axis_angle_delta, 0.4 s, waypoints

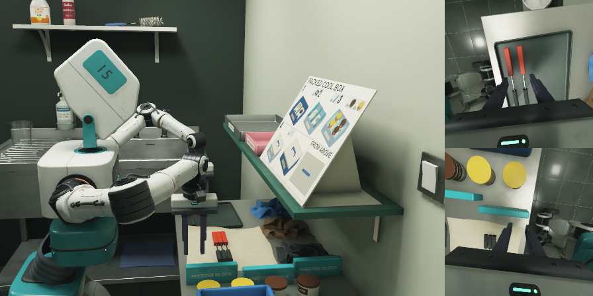R 379 -225 92, 0 0 -100, -100 4 0, 36. L 430 222 57, 0 -1 -100, 100 3 0, 60. Base. Camera 280 -1344 673, 15 96 -24, 99 -15 1

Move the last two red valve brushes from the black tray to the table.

right position: 0.0 0.0 0.0
left position: -0.4 1.9 -1.6; rotation: 0.94 0.34 0.06 0.3
